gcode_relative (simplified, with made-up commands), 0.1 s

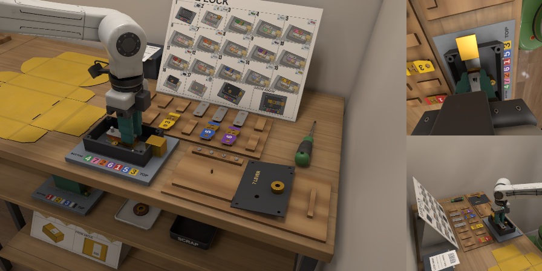R 662 91 903, -1 1 -100, -100 -6 1, 25. Base. Camera 155 -299 1368, 74 31 -60, 41 -91 4

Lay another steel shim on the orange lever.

G91 G1 X0.2 Y0.4 Z-0.2 A0.0 B0.0 C0.0 S39.8
